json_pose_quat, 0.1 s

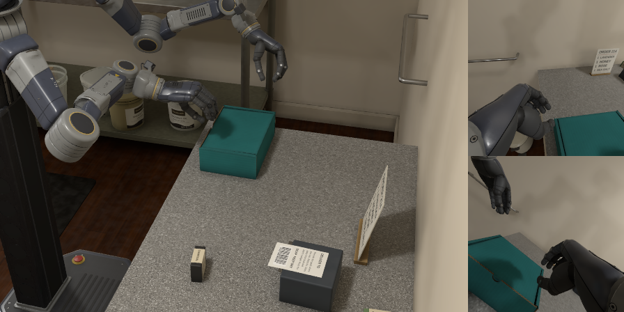R 495 21 152, 55 8 -83, 82 13 56, 23, tips 15 28 124, 21 66 126, 4 66 126, -13 65 122, -28 68 109. L 613 239 171, 11 -58 -81, -98 -18 0, 20, tips 15 -29 124, 21 -64 125, 4 -64 125, -13 -65 122, -28 -67 109. Base. Camera 947 -1371 1031, -22 79 -57, 97 26 0
{"right": {"position": [0.495, 0.021, 0.152], "rotation": [0.193, 0.622, 0.726, 0.220], "gripper": 0.023, "thumb": [0.015, 0.028, 0.124], "index": [0.021, 0.066, 0.126], "middle": [0.004, 0.066, 0.126], "ring": [-0.013, 0.065, 0.122], "little": [-0.028, 0.068, 0.109]}, "left": {"position": [0.613, 0.239, 0.171], "rotation": [0.197, 0.729, -0.611, 0.237], "gripper": 0.020, "thumb": [0.015, -0.029, 0.124], "index": [0.021, -0.064, 0.125], "middle": [0.004, -0.064, 0.125], "ring": [-0.013, -0.065, 0.122], "little": [-0.028, -0.067, 0.109]}, "base": [0.000, 0.000, 0.000]}

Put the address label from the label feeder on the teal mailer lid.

{"right": {"position": [0.496, 0.014, 0.152], "rotation": [0.191, 0.623, 0.725, 0.222], "gripper": 0.022, "thumb": [0.015, 0.028, 0.125], "index": [0.021, 0.065, 0.125]}, "left": {"position": [0.613, 0.231, 0.172], "rotation": [0.195, 0.729, -0.613, 0.235], "gripper": 0.019}, "base": [0.000, 0.001, 0.000]}
